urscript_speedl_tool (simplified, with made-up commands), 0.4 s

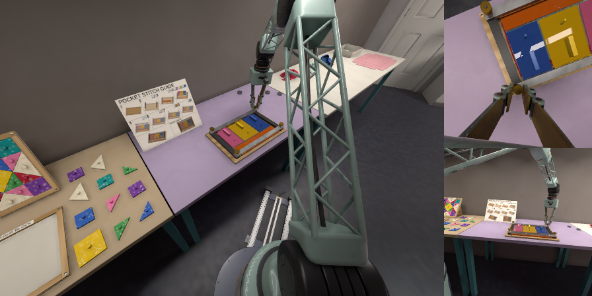R 231 628 973, 0 100 -1, -99 0 -16, 25. Base. Head -13 48. Camera 705, 0 74 67, 100 0 0

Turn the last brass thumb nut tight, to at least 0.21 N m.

speedl(in_tool([0.000, 0.000, 0.000, -0.02, 0.01, 0.01]), a=5)
rq_move(197)
set_base([0.000, 0.000, 0.000])
set_head([0.00, 0.00])
